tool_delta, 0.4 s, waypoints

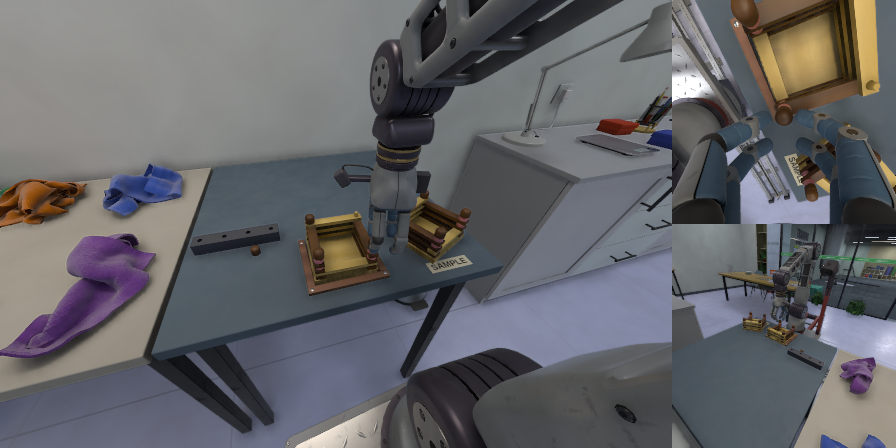R 88 285 310, 1 100 0, 6 0 100, 27, tips 18 -22 146, 18 21 147, -18 21 146, -18 -21 147. Base. Head -20 39. Camera 375, 0 63 78, 100 0 0

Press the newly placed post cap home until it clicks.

R499501483500500500486t500507500i500492500m500493500r500508500
